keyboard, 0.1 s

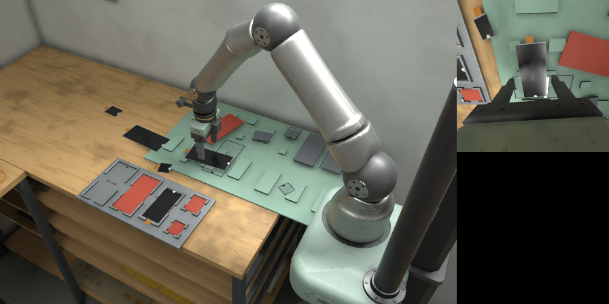R -79 928 1011, 1 100 -1, 43 1 90, 77. Base. Camera 990, -1 69 73, 100 1 0

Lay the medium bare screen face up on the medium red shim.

> d1 f9 w1
